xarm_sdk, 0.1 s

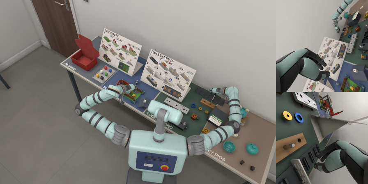R 659 -436 84, 40 -4 -92, 33 94 10, 13, tips 13 27 105, 18 52 105, 4 53 105. L 399 200 333, 42 -5 -91, -58 76 -31, 14, tips 13 -26 105, 18 -52 105, 3 -52 105. Base. Camera -425 75 1420, 60 6 -80, 13 -99 2
right.set_servo_cartesian([659.0, -436.0, 83.7, 173.7, 22.6, 158.0])
right.set_gripper_position(140)
right.move_thumb(12.9, 26.5, 104.8)
right.move_index(17.7, 52.2, 105.4)
right.move_middle(3.8, 52.6, 105.0)
left.set_servo_cartesian([398.6, 199.7, 332.9, -161.1, 16.5, -137.1])
left.set_gripper_position(147)
left.move_thumb(12.6, -25.9, 104.8)
left.move_index(17.6, -52.5, 105.2)
left.move_middle(3.0, -52.3, 105.2)
base.move(0.0, 0.0, 0.0)

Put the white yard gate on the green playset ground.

right.set_servo_cartesian([670.5, -457.6, 65.3, 173.2, 23.7, 153.3])
right.set_gripper_position(141)
right.move_thumb(13.1, 26.5, 104.8)
left.set_servo_cartesian([398.4, 199.8, 332.9, -161.1, 16.5, -137.1])
left.move_thumb(12.7, -25.9, 104.8)
left.move_index(17.2, -52.6, 105.2)
left.move_middle(3.0, -52.4, 105.2)
